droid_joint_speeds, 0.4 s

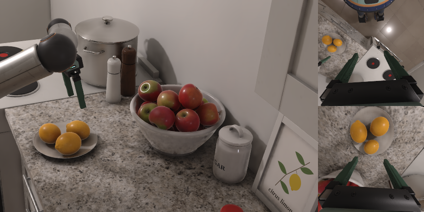R joints -24 123 24 111 -74 75 -107, 408 -377 153, 12 -15 -98, 63 78 -5, 80. L joints 145 4 -105 74 -35 97 -113, 347 -21 353, 0 0 -100, 0 100 0, 80. Torso joints 374. Camera -765 -993 920, 82 25 -51, 33 -94 7

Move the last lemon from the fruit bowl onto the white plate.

[0.07, 0.02, 0.03, -0.04, 0.07, 0.09, -0.04, 0.01, 0.00, 0.00, 0.00, 0.00, 0.00, 0.00, 0.00, 0.00, 0.000]
